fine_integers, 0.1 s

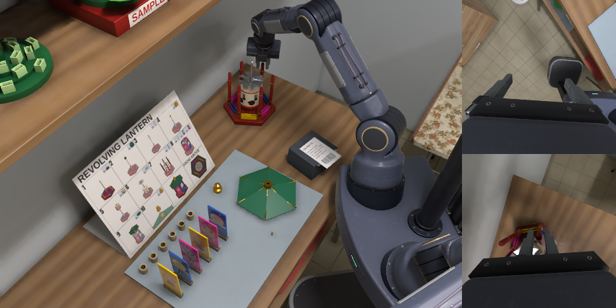R 270 -717 160, -8 -26 -96, -96 30 0, 21. L 373 427 374, 0 0 -100, 0 -100 0, 110. Base. Camera 603 616 1257, -11 -64 -76, -99 15 1
27026,-71673,15971,17240,-23400,2411,2146,37277,42671,37422,-31413,2,38,11000,0,0,0

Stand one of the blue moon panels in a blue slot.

26973,-71676,16604,17242,-23404,2399,2146,37265,42678,37427,-31418,2,19,11000,1,-9,4
